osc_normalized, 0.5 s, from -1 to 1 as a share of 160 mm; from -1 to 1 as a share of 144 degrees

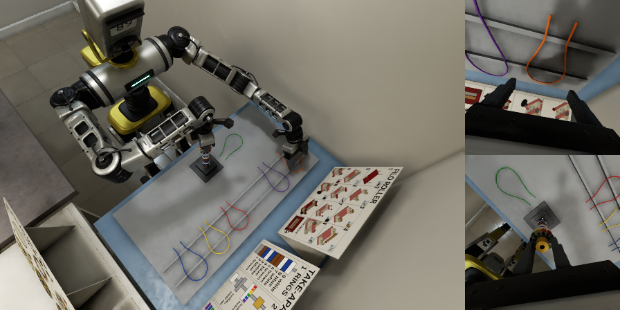R 409 26 222, 0 0 -100, 90 -45 0, 31. L 682 321 69, 50 -1 -87, 2 100 0, 97. Base. Camera 734 -232 984, -26 35 -90, 72 69 6

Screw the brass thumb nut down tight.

[0.000, 0.000, 0.000, 0.000, 0.000, -0.256, 0.66, 0.000, 0.000, 0.000, 0.000, 0.000, 0.000, -0.77, 0.000, 0.000, 0.000]
